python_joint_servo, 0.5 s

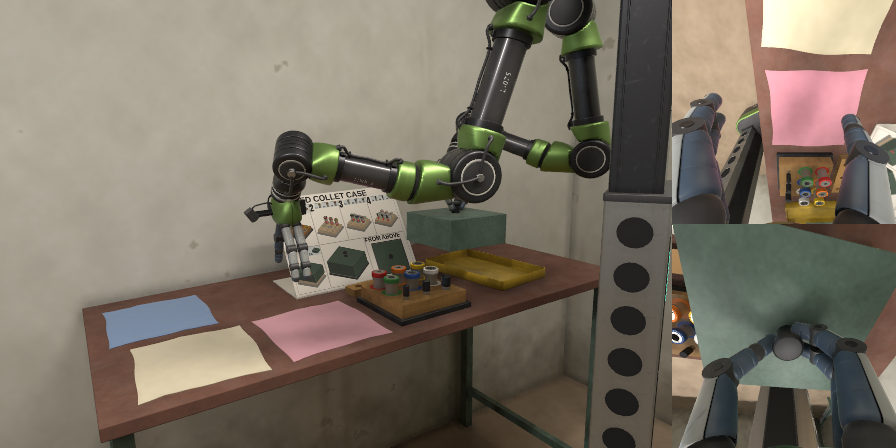R joints -3 -17 128 39 -98 115, 356 -140 221, 0 -1 -100, -20 -98 1, 14, tips 0 -15 144, 12 16 146, -12 17 146. L joints 43 11 95 38 -93 111, 467 492 193, 0 0 -100, 85 -53 0, 126, tips 0 75 145, 12 -74 147, -12 -74 147. Torso joints 832. Base. Camera -179 1237 474, 56 -80 -20, -82 -57 -4
right.servo_j([-0.049, -0.295, 2.242, 0.673, -1.705, 1.999])
right.gripper.move(0.014)
right.move_thumb(0.000, -0.015, 0.144)
right.move_index(0.012, 0.016, 0.146)
right.move_middle(-0.012, 0.017, 0.146)
left.servo_j([0.757, 0.189, 1.651, 0.669, -1.615, 1.936])
left.gripper.move(0.126)
left.move_thumb(0.000, 0.075, 0.145)
left.move_index(0.012, -0.074, 0.147)
left.move_middle(-0.012, -0.074, 0.147)
torso.move(0.832)
base.move(0.000, 0.000, 0.000)

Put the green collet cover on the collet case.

right.servo_j([-0.361, -0.232, 2.194, 0.574, -1.542, 2.243])
right.gripper.move(0.000)
right.move_thumb(0.000, -0.003, 0.139)
right.move_index(0.012, 0.007, 0.142)
right.move_middle(-0.012, 0.005, 0.142)
